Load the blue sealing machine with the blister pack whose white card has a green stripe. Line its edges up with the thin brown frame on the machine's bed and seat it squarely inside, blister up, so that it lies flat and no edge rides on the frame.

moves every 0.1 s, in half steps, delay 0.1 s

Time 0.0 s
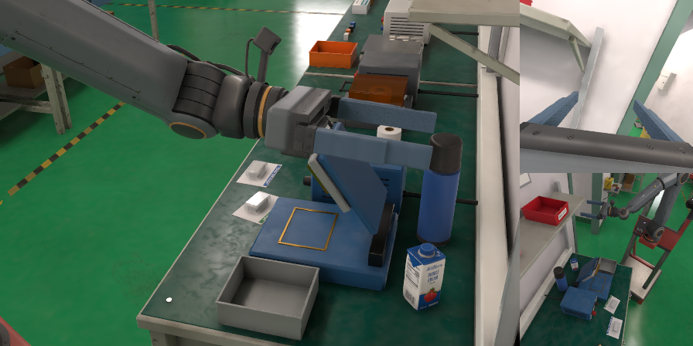C530 R545577399595506470471483406128e393517389

hold
R493500510
R482500527501502503500
R467502548504502504500
R455504567505502507500
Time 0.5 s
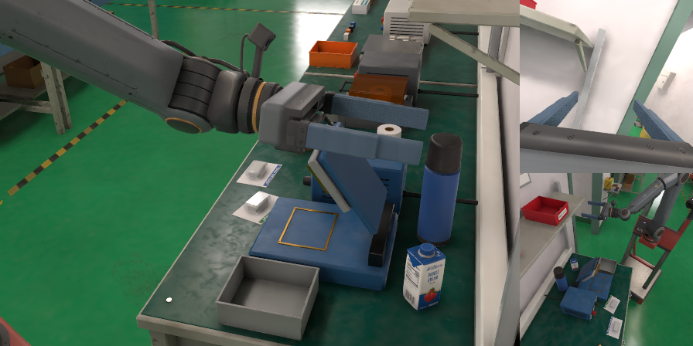C530 R542578403595507469470483406128e393517388

R443506588506504510500
R437508605506504510500
R431514616508504511500
R432520618510504512497
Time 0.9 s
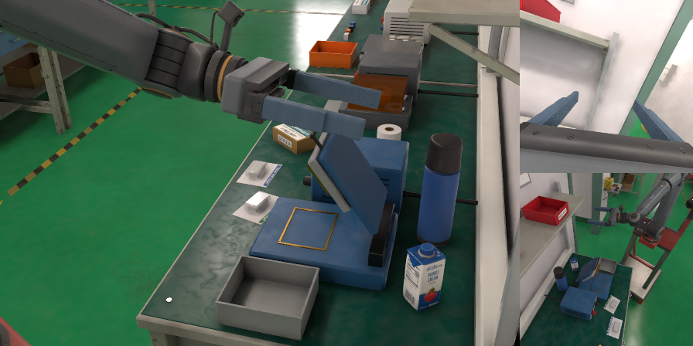C530 R529579422593515467469485406128e391517387

R434524619509504513500
R438528621509506513494
R440534620509506513500
R442540621509506513500
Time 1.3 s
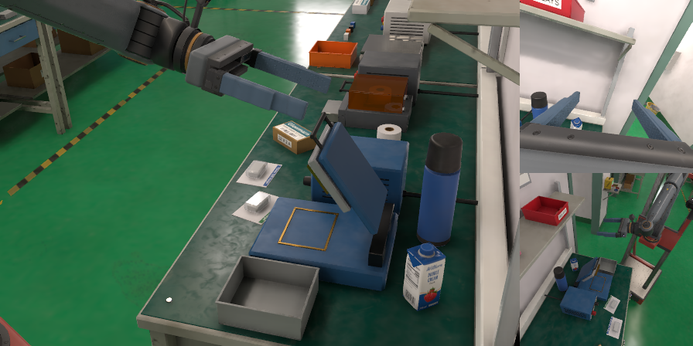C530 R514585448590526464466489407122e396518394

R445542620511506514500
R448548622511506514495
R452554619511506514500
R456560621513504515497
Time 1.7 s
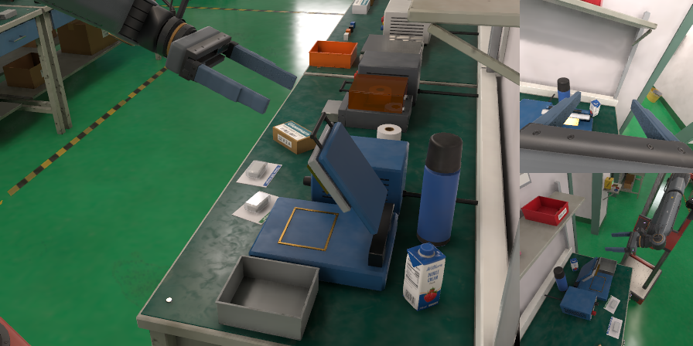C530 R502594473585538463463491408117e403521411

R460564616513506515500
R463570615512506517500
R468580614513506518500
R472582611513506518497
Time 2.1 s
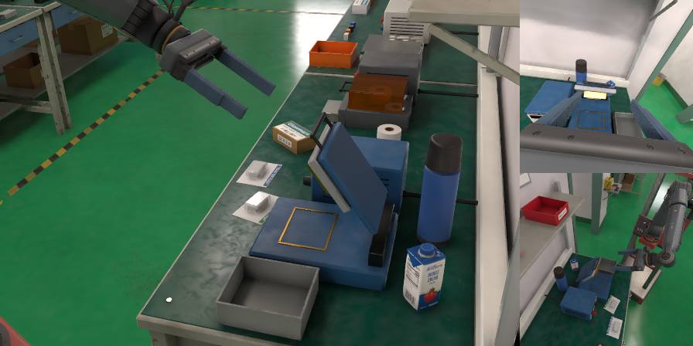C530 R493609498577551462459494409114e407528431

R478592607513506518500
R483598601515508519500
R490606593516508521500
R496614585518508522500
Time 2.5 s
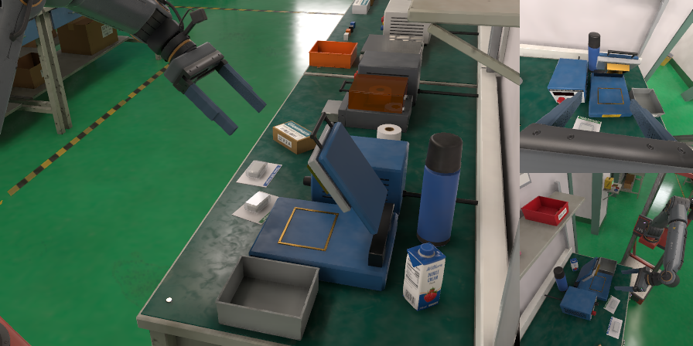C530 R487629520567564463454497411111e411541451

R506618570518508522500
R514618554518508522500
R516602535515508519500
R516580517513506515500
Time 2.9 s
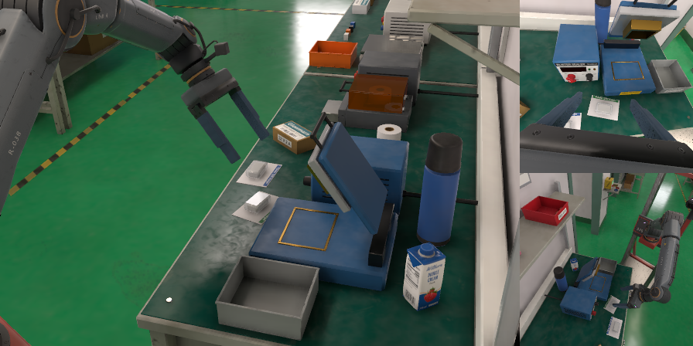C530 R488653534553578467449499414111e418556465

R513554506510504512500
R511534501507502508500
R506518501
R504506500502500501500
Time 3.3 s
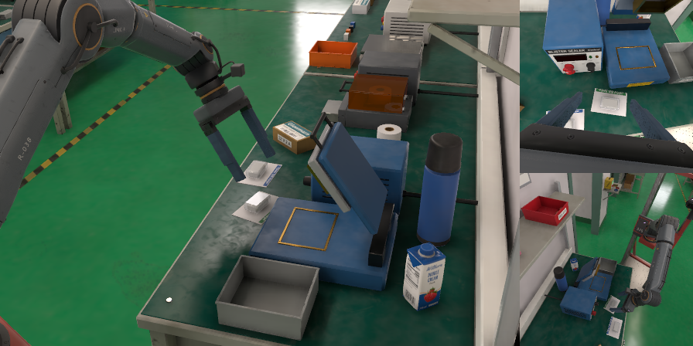C530 R490664536546584470446500416111e423561467

hold
hold
R502510492500500500460
R502522483500502500460
R503544477500502500460
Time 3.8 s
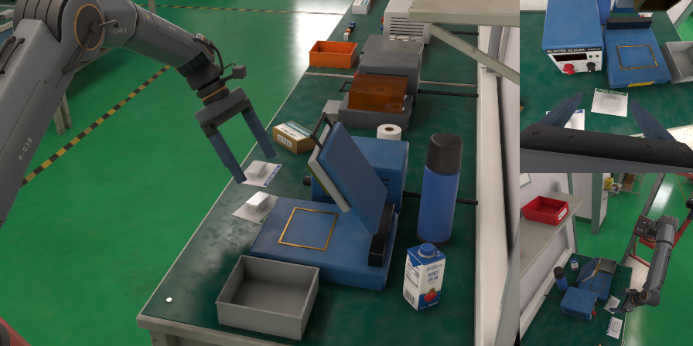C530 R490665535546584471446500416111e423561467

R504560475
R504564479
R502554487500502500478
R503540495
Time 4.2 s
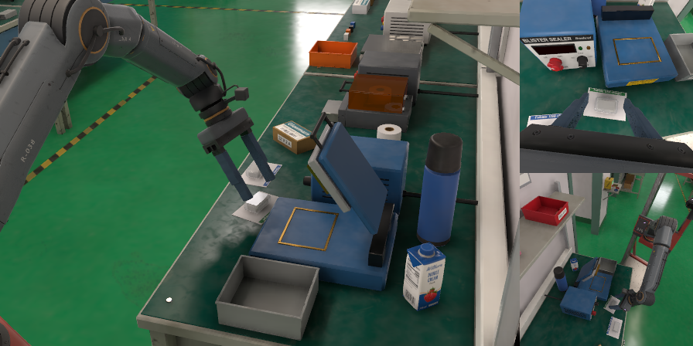C530 R491676530546584470445500416071e425563468

R504526497500500500500
R501514498
hold
hold
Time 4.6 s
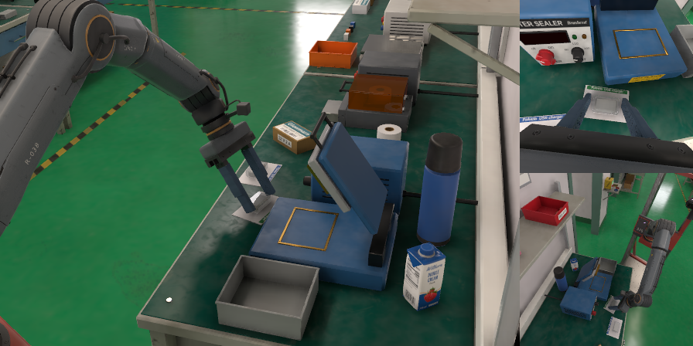C530 R492683530546584470445500417070e426566470

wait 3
R500502500
R501506503500500500497
hold
hold
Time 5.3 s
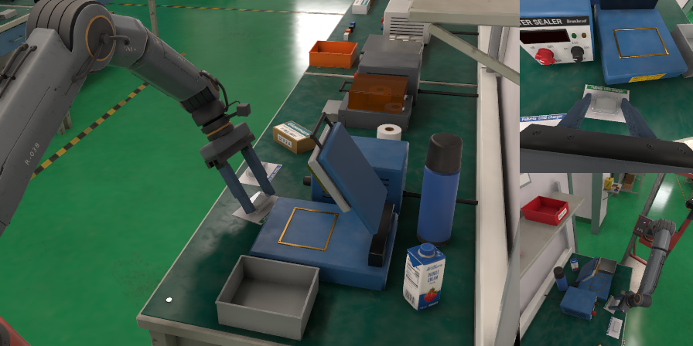C530 R492684530546584470445500416070e426566470

R500498500500500500496
hold
R500500500500500500497
hold
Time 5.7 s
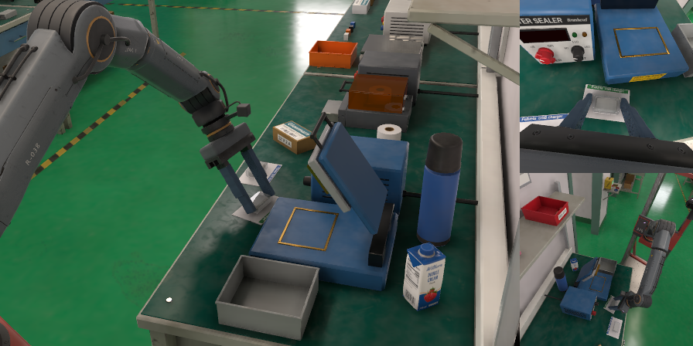C530 R492684530546584470445500417066e426567470

R500500500500500500497
hold
R500498500500500500497
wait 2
R500498500500500500496
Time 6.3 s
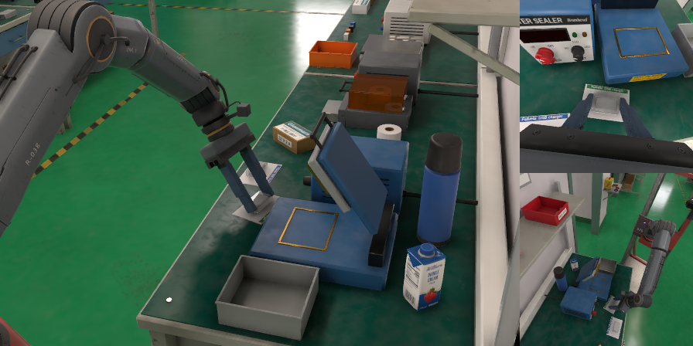C530 R492684530546584470445500417060e426567470

R497488501500500500508
R493474501
R491448496500496500500
R493430487500492500500
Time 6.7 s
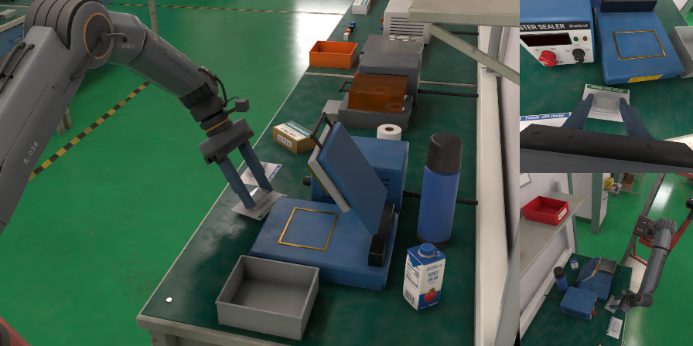C530 R491680530546584470445500416060e426565469

R502424465500488500500
R514432445500484500500
R528450427500482500500
R536472419499482502500
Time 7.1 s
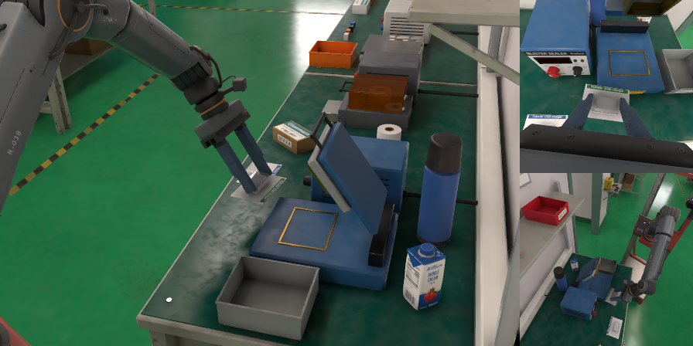C530 R492665521549584476454501411060e423551459

R540492415497484501500
R544502415498486499500
R549512424500488500500
R547516436500490500500
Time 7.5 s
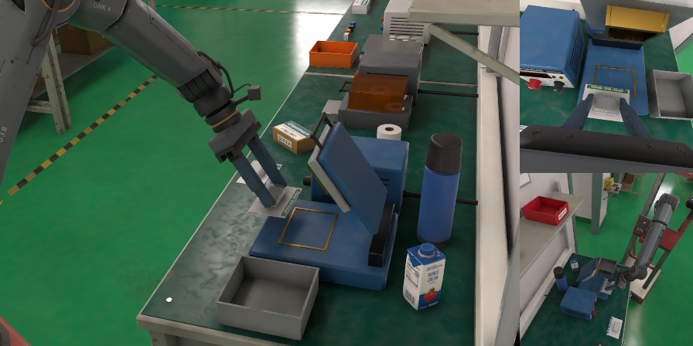C530 R502664503551584481465500406060e424541445

R538518459500494500500
R526514479
R513508493
hold
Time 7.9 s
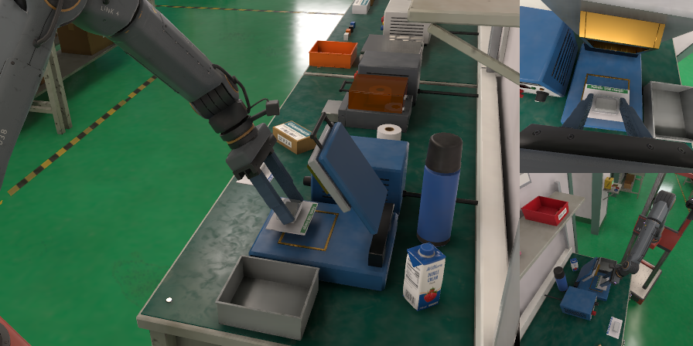C530 R509667496551584483469500405060e428539441

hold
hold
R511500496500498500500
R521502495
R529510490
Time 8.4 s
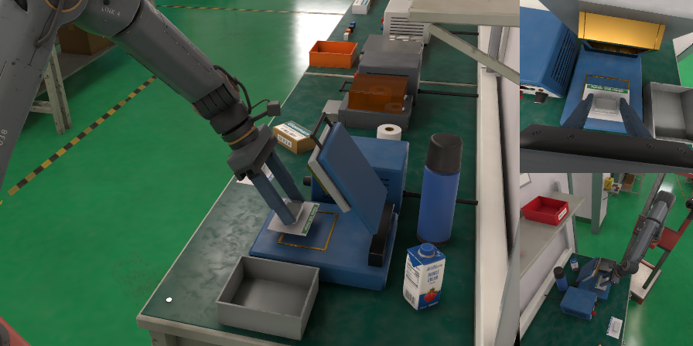C530 R510667495552584483469500405060e428539441

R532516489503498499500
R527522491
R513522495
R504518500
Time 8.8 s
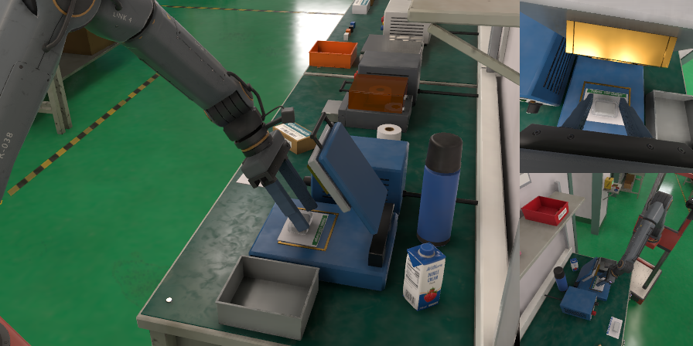C530 R516670493552584485471501404060e432541441

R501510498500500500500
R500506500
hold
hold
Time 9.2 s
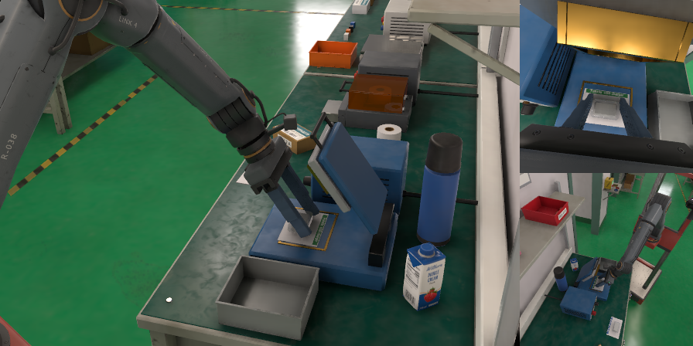C530 R517673493552584485471501404060e433543442

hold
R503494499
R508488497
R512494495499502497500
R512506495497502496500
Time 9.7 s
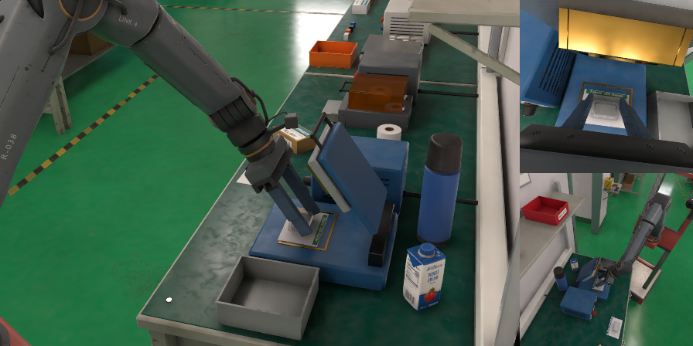C530 R518672493552584485471501404060e433542441

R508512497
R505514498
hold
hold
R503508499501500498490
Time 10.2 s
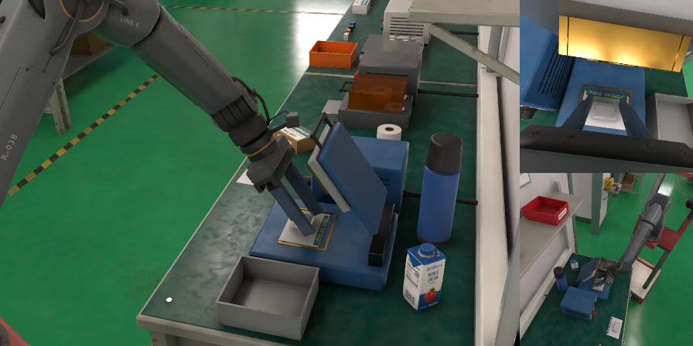C530 R519672493553583483470500405060e434543442

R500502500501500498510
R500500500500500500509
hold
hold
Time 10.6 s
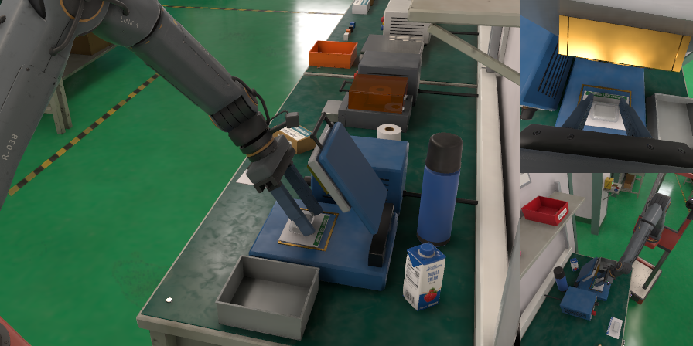C530 R519672493553583483470500405060e434543442

hold
hold
hold
R492502503
R484502505
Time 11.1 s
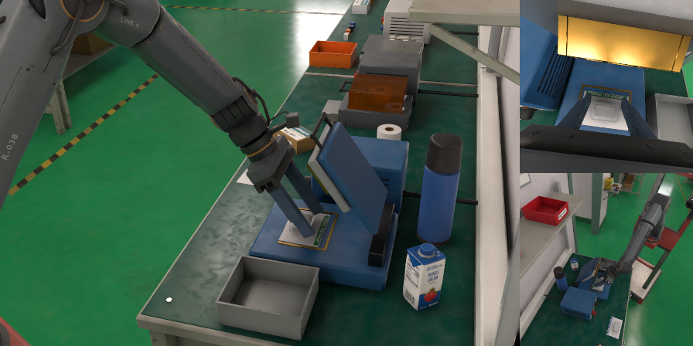C530 R519672492553583483470500405069e434543442

R481504506
R483504507
hold
hold
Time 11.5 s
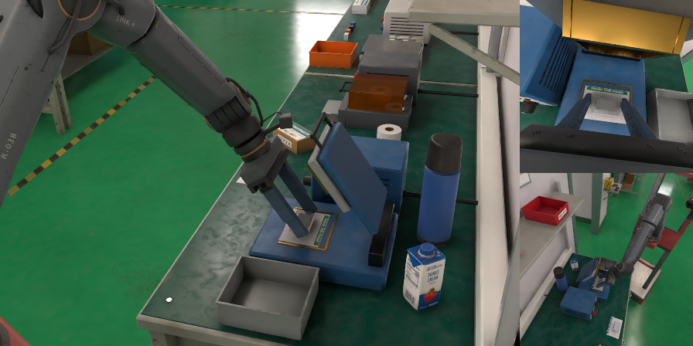C530 R515673494553583483470500405069e432543443

R500500500
hold
R500500500502500501497
R500500500502500501496
hold
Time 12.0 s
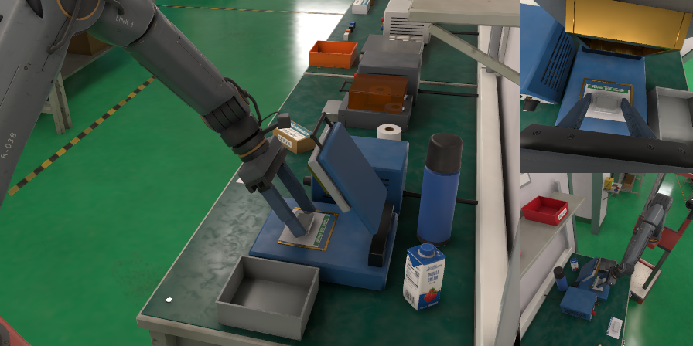C530 R515673494553583484470500405069e432542443

R500500500500500500497
hold
R500500500500500500497
hold
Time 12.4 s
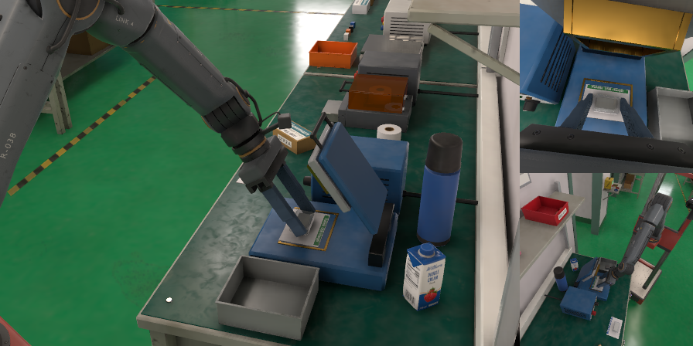C530 R515673494553583484470501405063e432542443

R500500500500500500497
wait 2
R500498500500500500496
R501494498500500500508
R505490498
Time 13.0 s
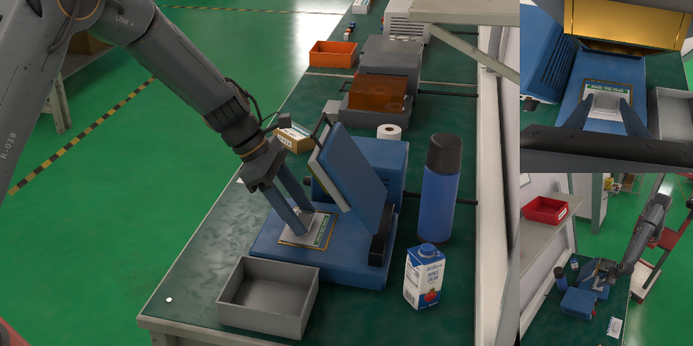C530 R515673494553583484470500405060e432542443

R508496497
R510504498499500497500
R505508498
R502508501
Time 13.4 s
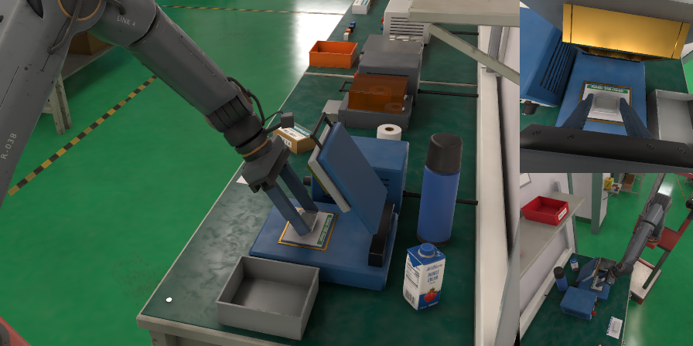C530 R517672494553583483470500405060e433542442

R500504500
hold
hold
R500502500501500503522
